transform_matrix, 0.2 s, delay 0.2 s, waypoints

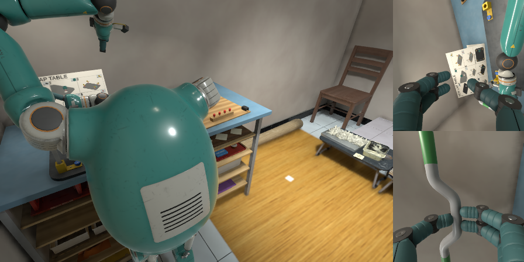R 436 283 1094, 3 100 9, 1 9 -100, 9, tips 0 -16 131, 12 10 130, -12 10 131. L 398 -3 1317, 78 -1 -62, -58 34 -74, 27, tips 0 23 145, 12 -21 147, -12 -21 147. Base. Camera -547 153 1466, 72 -44 -54, -53 -85 -1
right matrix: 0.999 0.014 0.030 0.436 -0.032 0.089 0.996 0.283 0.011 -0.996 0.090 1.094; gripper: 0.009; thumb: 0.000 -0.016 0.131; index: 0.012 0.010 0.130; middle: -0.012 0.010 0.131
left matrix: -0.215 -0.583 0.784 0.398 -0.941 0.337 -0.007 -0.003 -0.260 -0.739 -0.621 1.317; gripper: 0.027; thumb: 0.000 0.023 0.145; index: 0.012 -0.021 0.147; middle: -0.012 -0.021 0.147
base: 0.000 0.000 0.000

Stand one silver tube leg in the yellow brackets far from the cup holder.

right matrix: 0.999 -0.014 0.042 0.440 -0.040 0.091 0.995 0.282 -0.018 -0.996 0.090 1.092; gripper: 0.000; thumb: 0.000 0.003 0.116; index: 0.012 -0.005 0.120; middle: -0.012 -0.003 0.123
left matrix: -0.219 -0.594 0.774 0.400 -0.941 0.338 -0.007 -0.003 -0.257 -0.730 -0.633 1.315
